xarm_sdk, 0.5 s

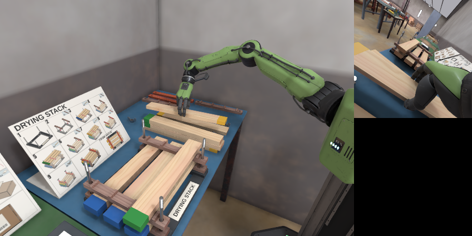R 467 -520 118, 4 8 -100, 56 82 9, 52, tips 15 13 124, 24 80 125, 6 80 125, -10 42 56. Base. Camera 705 379 609, -19 -85 -50, -98 20 3
arm.set_servo_cartesian([467.0, -520.3, 118.3, 175.0, -0.8, 145.9])
arm.set_gripper_position(459)
arm.move_thumb(15.1, 12.9, 124.4)
arm.move_index(24.0, 79.8, 125.4)
arm.move_middle(5.8, 79.7, 125.5)
arm.move_ring(-9.8, 42.4, 55.6)
base.move(0.0, 0.0, 0.0)

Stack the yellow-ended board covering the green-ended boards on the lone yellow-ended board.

arm.set_servo_cartesian([414.0, -589.1, 96.7, 177.6, -1.6, 143.6])
arm.set_gripper_position(329)
arm.move_thumb(17.1, 41.1, 118.3)
arm.move_index(22.8, 64.4, 123.3)
arm.move_middle(5.4, 65.5, 122.2)
arm.move_ring(-9.7, 42.4, 55.5)
base.move(0.1, 0.0, 0.0)
